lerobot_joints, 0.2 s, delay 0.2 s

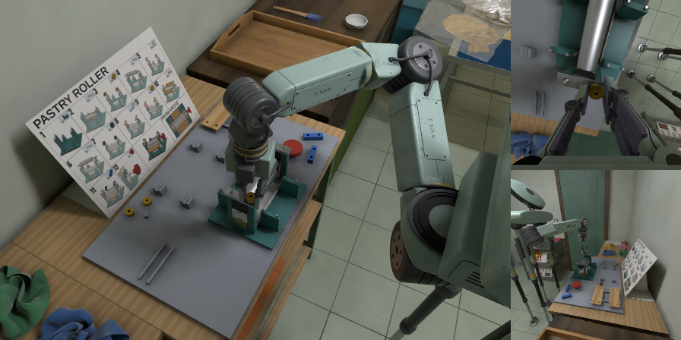R joints 68 113 -67 123 -58 95 137, 577 9 177, 0 0 -100, -97 -26 0, 21. Torso joints 619. Camera 345 428 845, 30 -56 -77, -88 -47 0
{"j1.pos": 67.9, "j2.pos": 112.7, "j3.pos": -66.7, "j4.pos": 122.9, "j5.pos": -58.4, "j6.pos": 95.2, "j7.pos": 136.5, "grip.pos": 17, "t1.pos": 619.5}

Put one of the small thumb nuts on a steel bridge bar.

{"j1.pos": 68.2, "j2.pos": 113.4, "j3.pos": -66.7, "j4.pos": 123.0, "j5.pos": -58.1, "j6.pos": 94.9, "j7.pos": 155.8, "grip.pos": 30, "t1.pos": 618.4}
